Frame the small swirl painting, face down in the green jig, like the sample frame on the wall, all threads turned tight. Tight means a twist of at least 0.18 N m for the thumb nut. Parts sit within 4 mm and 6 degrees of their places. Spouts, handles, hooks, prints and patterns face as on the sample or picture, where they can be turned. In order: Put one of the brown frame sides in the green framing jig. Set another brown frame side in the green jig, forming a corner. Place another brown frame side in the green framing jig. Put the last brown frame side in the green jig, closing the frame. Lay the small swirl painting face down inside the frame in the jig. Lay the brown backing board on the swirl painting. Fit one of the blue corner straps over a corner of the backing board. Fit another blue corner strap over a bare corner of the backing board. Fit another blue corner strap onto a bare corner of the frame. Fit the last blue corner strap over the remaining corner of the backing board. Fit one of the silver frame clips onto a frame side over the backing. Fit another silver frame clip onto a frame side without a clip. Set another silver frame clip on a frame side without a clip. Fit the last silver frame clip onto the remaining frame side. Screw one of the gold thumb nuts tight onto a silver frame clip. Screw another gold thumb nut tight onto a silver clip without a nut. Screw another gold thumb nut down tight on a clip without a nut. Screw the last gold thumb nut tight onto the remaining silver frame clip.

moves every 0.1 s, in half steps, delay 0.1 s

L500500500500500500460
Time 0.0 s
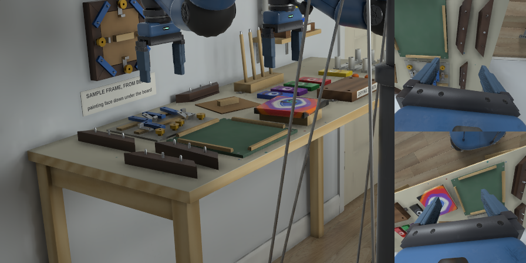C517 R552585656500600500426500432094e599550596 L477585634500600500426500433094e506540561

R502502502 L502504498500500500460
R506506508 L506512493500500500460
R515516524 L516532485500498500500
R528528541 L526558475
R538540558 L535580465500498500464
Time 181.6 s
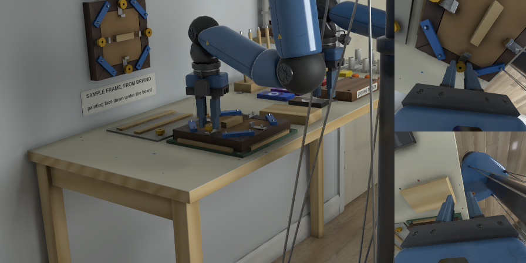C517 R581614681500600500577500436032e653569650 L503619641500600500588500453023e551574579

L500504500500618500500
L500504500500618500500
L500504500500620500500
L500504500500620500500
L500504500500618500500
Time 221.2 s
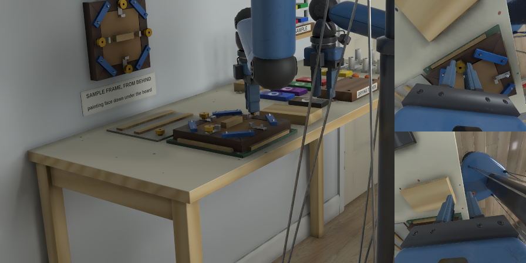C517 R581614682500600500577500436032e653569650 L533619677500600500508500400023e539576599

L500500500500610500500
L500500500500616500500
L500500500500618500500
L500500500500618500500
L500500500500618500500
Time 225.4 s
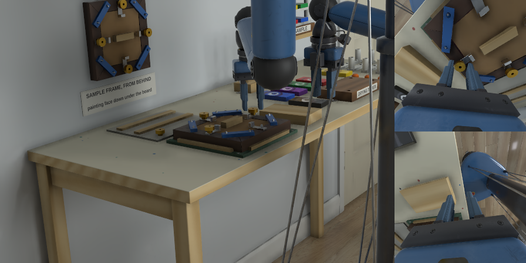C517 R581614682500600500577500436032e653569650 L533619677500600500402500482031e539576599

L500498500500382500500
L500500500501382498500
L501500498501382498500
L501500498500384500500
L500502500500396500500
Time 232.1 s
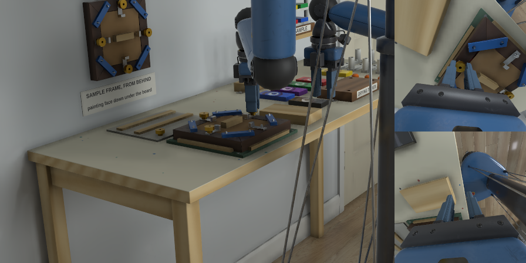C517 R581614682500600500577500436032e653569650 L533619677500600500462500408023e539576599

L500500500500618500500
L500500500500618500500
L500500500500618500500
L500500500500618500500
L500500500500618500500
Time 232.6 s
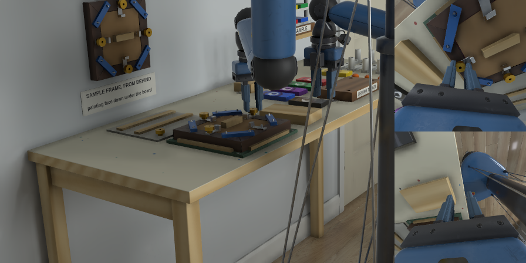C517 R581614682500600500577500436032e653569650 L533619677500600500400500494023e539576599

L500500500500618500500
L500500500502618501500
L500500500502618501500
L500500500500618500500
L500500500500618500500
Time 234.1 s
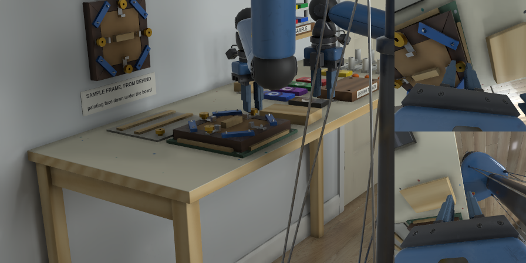C517 R581614682500600500577500436032e653569650 L533619677500600500593500537023e539576599

L500500500500502500510
L500500500500502500508
hold
hold
L500498500500502500505
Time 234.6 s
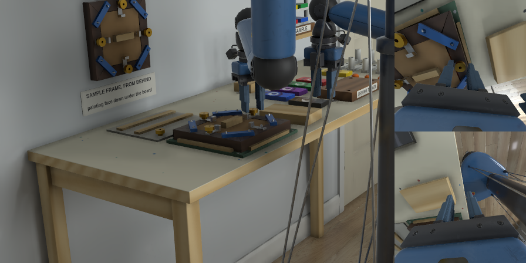C517 R581614682500600500577500436032e653569650 L533619677500600500593500536033e539576599

L500492500
L498486499500496500500
L486484498500474500500
L469486497500448500500
L451492492500420500500
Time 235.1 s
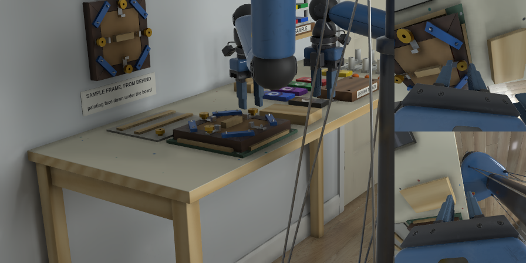C517 R581614682500600500577500436032e653569650 L531617677500600500588500548038e539576599

L440498490500402500500
L434502491500392500500
L433502492500388500500
L433500492500388500500
L434500491499388502500
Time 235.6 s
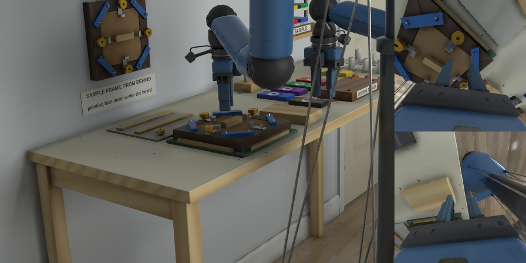C517 R581614682500600500577500436032e653569650 L513616674501600500509500600038e538576600

L434500491499388502500
L433500492499388502500
L433502492500388500500
L434502491500388500500
L433500490499388502500
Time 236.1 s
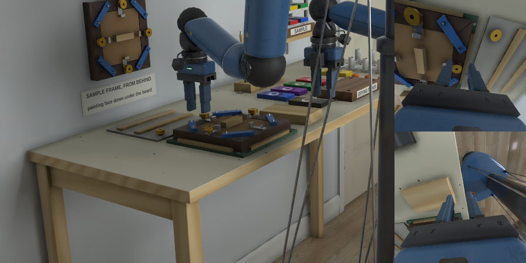C517 R581614682500600500577500436032e653569650 L495617672501600500417500556038e534575604

L433500490499388502500
L434500491500388500500
L436500492500392500500
L443500493499404502500
L454500495499422502500
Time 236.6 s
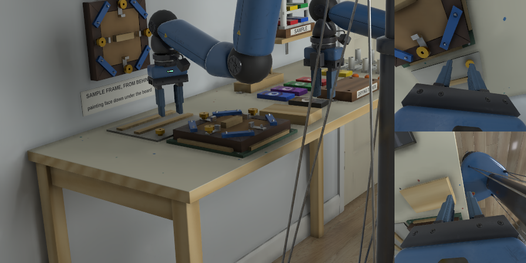C517 R581614682500600500577500436032e653569650 L477617669501600500410501456038e527574609

L471500497500450500500
L486498498502476501500
L496500499502490501500
hold
L501500498
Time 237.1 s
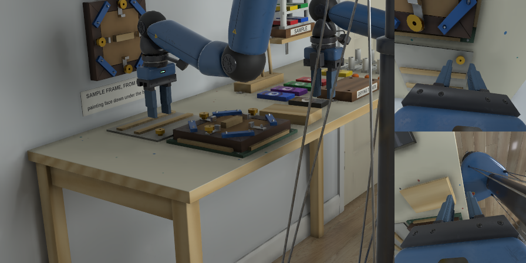C517 R581614682500600500577500436032e653569650 L471617669500600501430501429038e524573611

hold
hold
L500506500
L500514500498498499500
L499526502498494499500
L496536502499492502500
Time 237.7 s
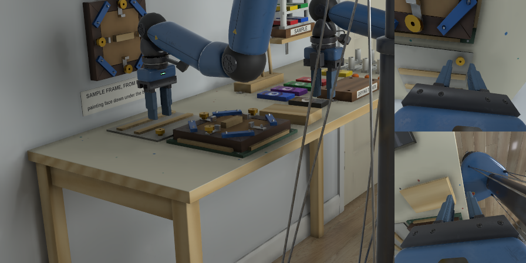C517 R581614682500600500577500436032e653569650 L471619669501600500430500429038e524573610

L497538500499492502500
L500534500
L500522500
L500512500
hold
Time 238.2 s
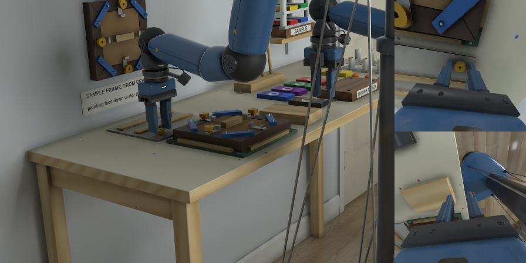C517 R581614682500600500577500436032e653569650 L470628669500600499434499425038e524573610

hold
L500498500502500501462
hold
hold
hold
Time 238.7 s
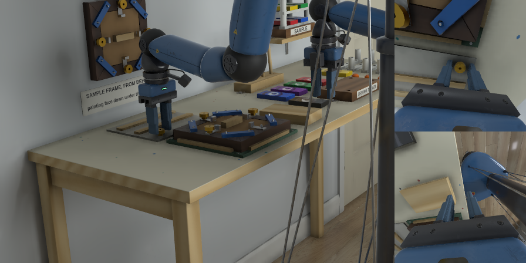C517 R581614682500600500577500436032e653569650 L471628669500600500434500425031e525573610

hold
hold
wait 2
L500492500
L500478500500498500500
L504458498500494500500
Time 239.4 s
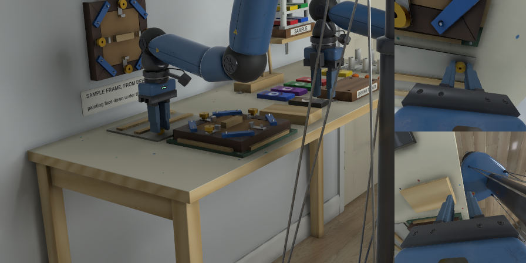C517 R581614682500600500577500436032e653569650 L470627669499600500434500425025e525573610

L512444495500488500500
L534450485498468499500
L558464476500446497500
L581480467501424498500
L596492461500410500500
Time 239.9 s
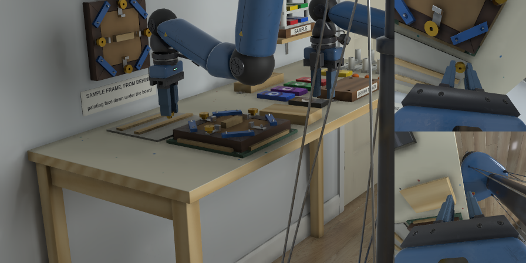C517 R581614682500600500577500436032e653569650 L480615665500600500461500408025e528574607

L602500458500404500500
L600502457500404497500
L596500459500406497500
L594500462500408500500
L592502463500412500500
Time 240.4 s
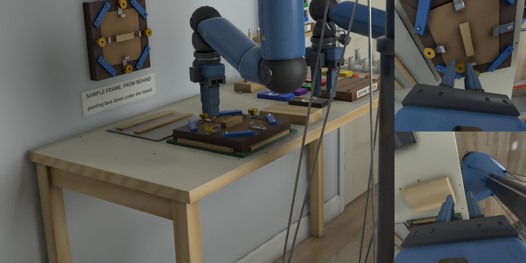C517 R581614682500600500577500436032e653569650 L507615654500600500547500412025e543576588

L588502465501414498500
L585500465501416498500
L578500467500424497500
L567502471500434497500
L548502481500452500500
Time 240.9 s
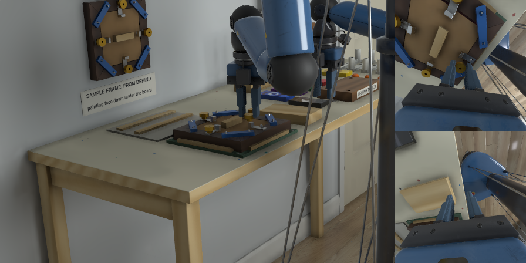C517 R581614681500600500577500436032e653569650 L530615644500600500595500470025e545572569

L528500489500472500500
L513500498500488497500
L506500500
L500500500500500500500
L500500500
hold
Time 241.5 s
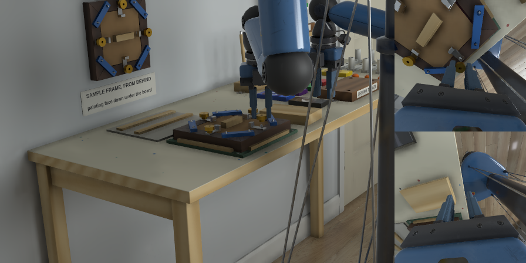C517 R581614682500600500577500436032e653569650 L535615642500600500599500488025e542571564

hold
hold
L499502510
L500506518
L501508514
L499510504
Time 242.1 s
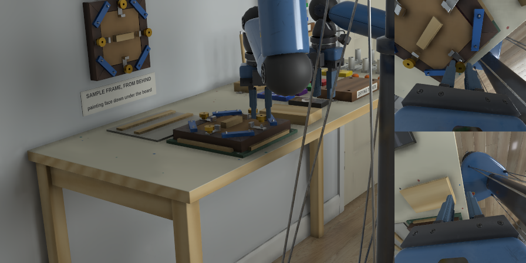C517 R581614681500600500577500436032e653569650 L535616644500600500599500488025e542571566

L500510500
L500510500
L500510500
L500508500
L500508500
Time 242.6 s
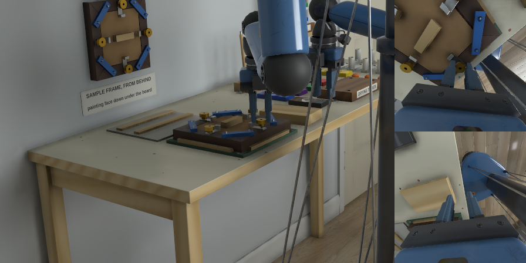C517 R581614681500600500577500436032e653569650 L535618645500600500599500488025e542572566

L500506500
hold
hold
L500506500500526500500
L500506500500558500500
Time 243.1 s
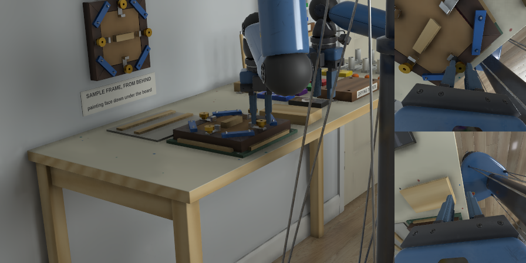C517 R581614681500600500577500436032e653569650 L535619645500600500599500488025e542571566

L500508500500588500500
L501508498500608500500
L501508498500616500500
L501508498500618500500
L501508498500620500500
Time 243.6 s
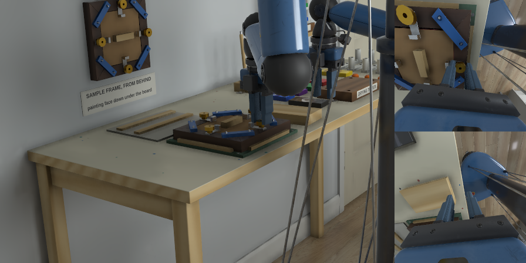C517 R581614681500600500577500436032e653569650 L536619645500600500558500419025e542571566

L500506500500620500500
L498506499500618500500
L498506499500618500500
L498506499500620500500
L498506499500620500500
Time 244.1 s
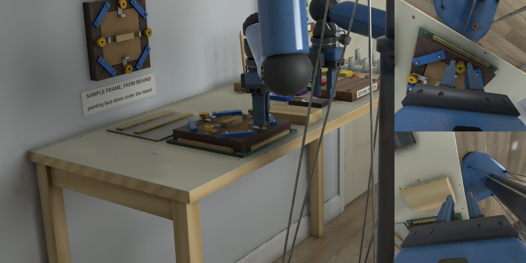C517 R581614681500600500577500436032e653569650 L536619644500600500452500412025e542571566

L498504499500618500500
L498504499500620500500
L500504500500620500500
L500504500500618500500
L500502500498618499500
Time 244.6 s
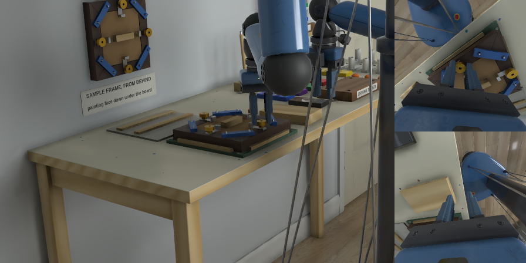C517 R581614682500600500577500436032e653569650 L535619644500600500400500505025e542571565

L500502500498620499500
L500502500500620500500
L500502500500620500500
L500502500500618500500
L500500500500618500500
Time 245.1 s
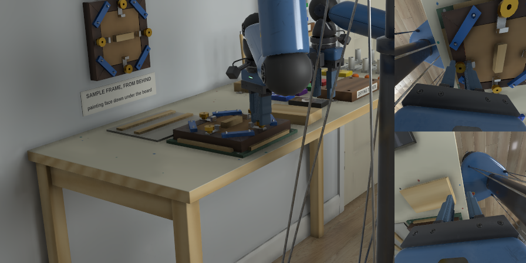C517 R581614682500600500577500436032e653569650 L535619644500600500461500592025e542571565

L500500500500620500500
L500500500500620500500
L502500501500618500500
L502500501500614500500
L500500500500596500500
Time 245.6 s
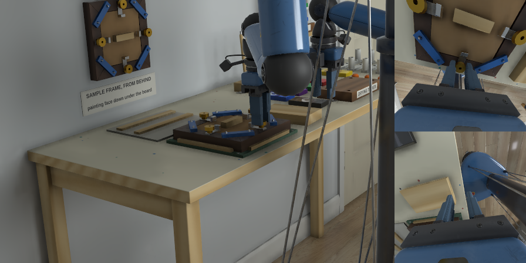C517 R581614682500600500577500436032e653569650 L535619645500600500566500575025e542571566

L500502500500570500510
L500502500500540500506
L500500500500518500500
hold
hold
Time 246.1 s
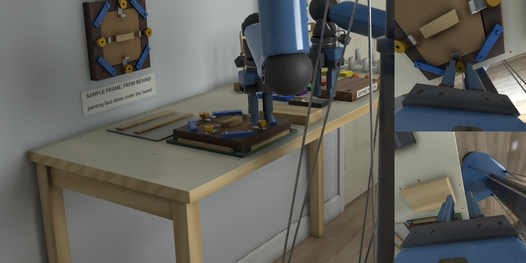C517 R581614682500600500577500436032e653569650 L535619645500600500596500527030e542571566

hold
hold
hold
L501498498500462500500
L501496498500424500500
L500496497500402500500
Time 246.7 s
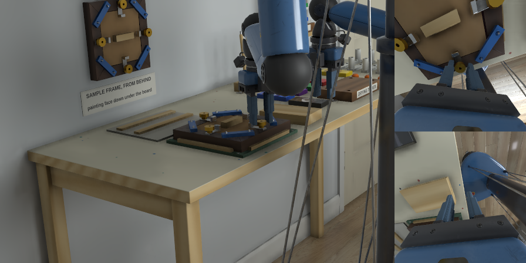C517 R581614682500600500577500436032e653569650 L535619645500600500593500538031e542571566

L500498500500390500500
L500498500500382500500
L500500500500382500500
L500500500500382500500
L500500500500382500500
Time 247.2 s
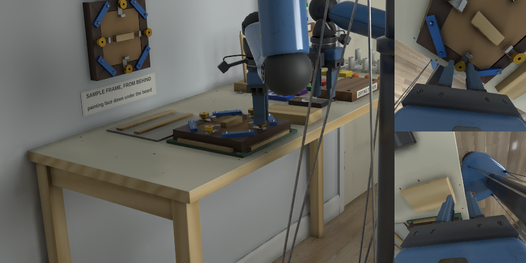C517 R581614682500600500577500436032e653569650 L535619644500600500515500599031e542571565

L500500500500382500500
L500500500500382500500
L500500500498384499500
L500500500498384499500
L500500500500382500500
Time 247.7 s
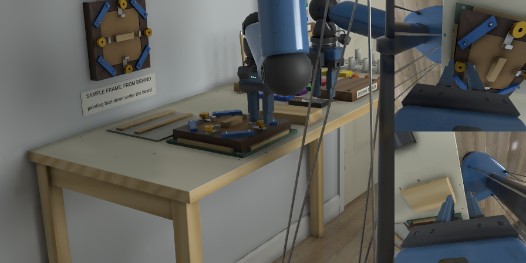C517 R581614682500600500577500436032e653569650 L535619644500600500418500557031e542571566

L500498500500382500500
L500498500500382500500
L500500500500382500500
L500500500500382500500
L500500500500382500500
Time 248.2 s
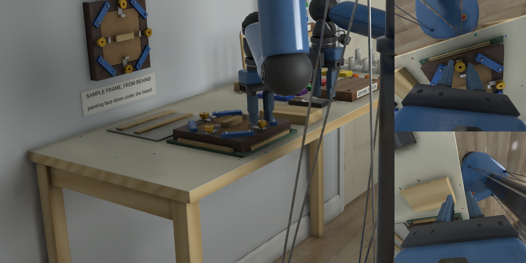C517 R581614682500600500577500436032e653569650 L535619644500600500413500450031e542571566

L500500500500384500500
L500502500500384500500
L500502500500396500500
L500504500500414500483
L500502500500446500500
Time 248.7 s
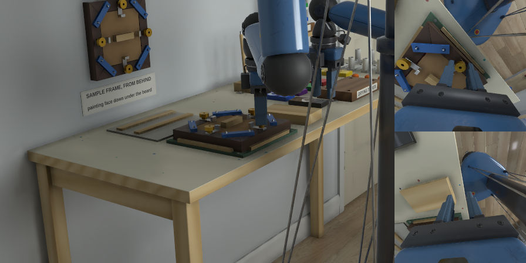C517 R581614682500600500577500436032e653569650 L535619644500600500503500400031e542571566

L500500500500484500500
L500500500500532500500
L500500500500572500500
L500500500500598500500
L500500500500610500500
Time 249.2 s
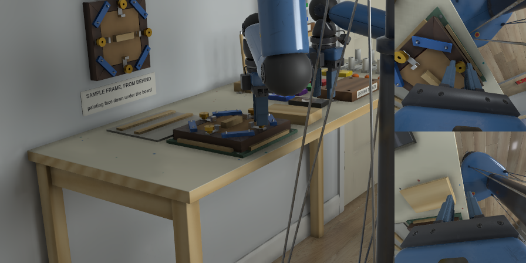C517 R581614682500600500577500436032e653569650 L535619644500600500500500400025e542571566

L500500500500616500500
L500500500500618500500
L500500500500618500500
L500500500500618500500
L500500500500618500500
